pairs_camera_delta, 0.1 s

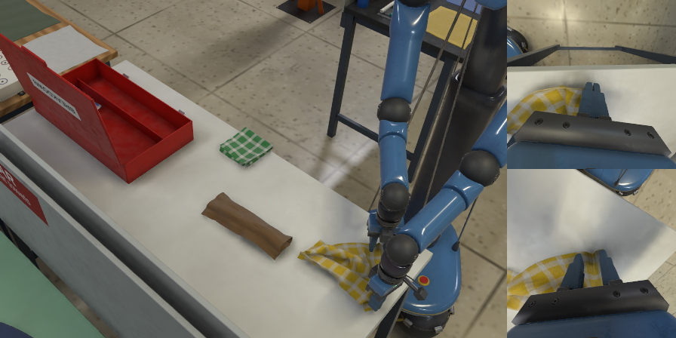R 371 229 1583, -3 69 72, 99 9 -5, 31. L 327 362 1436, -14 75 65, -77 33 -55, 2. Base. Camera 1305, 3 -69 -72

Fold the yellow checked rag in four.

R: position x=+0 y=+2 z=+4 rotation rx=+0.1 ry=+0.0 rz=+0.0 grip=-2 | L: position x=+0 y=+1 z=+0 rotation rx=+0.1 ry=+0.0 rz=+0.0 grip=-1 | base forward=+0 left=+0 turn_left=+0.0
